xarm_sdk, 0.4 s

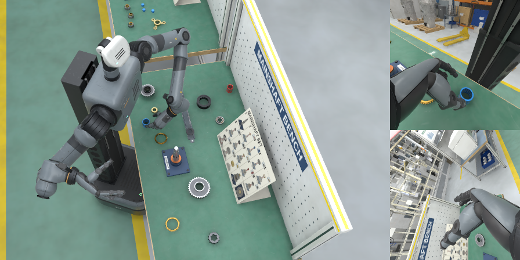R 262 -448 641, 73 68 -4, 62 -68 -39, 96, tips 17 -13 122, 29 106 123, 6 107 125, -18 107 121. L 166 111 81, -64 14 -76, 12 99 8, 40, tips 17 -8 124, 27 -85 125, 6 -44 75, -13 -40 67. Base. Camera 612 -866 1922, -9 48 -87, 95 30 6
right.set_servo_cartesian([261.7, -448.0, 640.7, -96.0, -67.1, -41.4])
right.set_gripper_position(850)
right.move_thumb(16.8, -12.7, 121.9)
right.move_index(29.1, 106.0, 123.5)
right.move_middle(5.6, 107.0, 124.6)
right.move_ring(-18.0, 106.8, 121.1)
left.set_servo_cartesian([166.3, 111.3, 80.7, 174.0, -40.4, 177.1])
left.set_gripper_position(354)
left.move_thumb(16.8, -7.6, 123.5)
left.move_index(27.0, -84.5, 125.3)
left.move_middle(5.6, -43.5, 74.5)
left.move_ring(-13.1, -40.5, 66.5)
base.move(0.0, 0.0, 0.0)

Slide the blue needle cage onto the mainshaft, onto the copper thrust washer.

right.set_servo_cartesian([261.4, -447.7, 640.9, -96.0, -67.2, -41.4])
left.set_servo_cartesian([134.0, 123.1, 44.2, 174.1, -40.3, 177.0])
left.set_gripper_position(353)
left.move_thumb(17.0, -7.8, 123.9)
left.move_index(27.3, -84.7, 125.4)
left.move_middle(5.6, -43.5, 74.7)
left.move_ring(-13.2, -40.5, 66.6)
base.move(0.2, 0.0, 0.0)
